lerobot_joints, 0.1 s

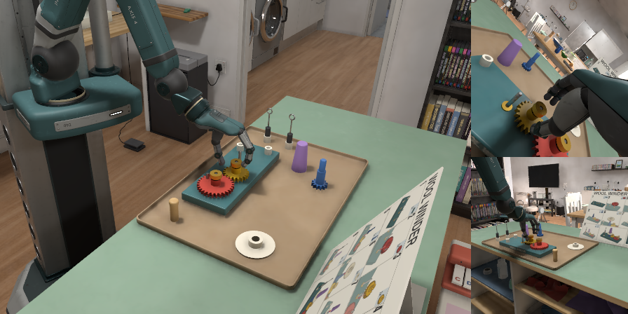R joints -29 22 134 -28 -1, 476 258 80, 24 11 -96, 83 49 27, 49, tips 16 9 125, 22 73 126, 4 73 125. Torso joints 569. Camera 1184 -316 640, -67 54 -52, 61 79 4
{"j1.pos": -29.4, "j2.pos": 22.1, "j3.pos": 134.3, "j4.pos": -28.1, "j5.pos": -1.5, "grip.pos": 52, "thumb_x.pos": 16.2, "thumb_y.pos": 8.5, "thumb_z.pos": 124.9, "index_x.pos": 21.6, "index_y.pos": 73.3, "index_z.pos": 125.8, "middle_x.pos": 3.9, "middle_y.pos": 72.8, "middle_z.pos": 124.9, "t1.pos": 568.8}

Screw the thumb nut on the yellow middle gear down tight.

{"j1.pos": -30.2, "j2.pos": 21.9, "j3.pos": 131.6, "j4.pos": -21.0, "j5.pos": -7.7, "grip.pos": 40, "thumb_x.pos": 15.7, "thumb_y.pos": 19.5, "thumb_z.pos": 124.3, "index_x.pos": 21.6, "index_y.pos": 74.0, "index_z.pos": 125.8, "middle_x.pos": 3.9, "middle_y.pos": 72.8, "middle_z.pos": 124.9, "t1.pos": 568.9}
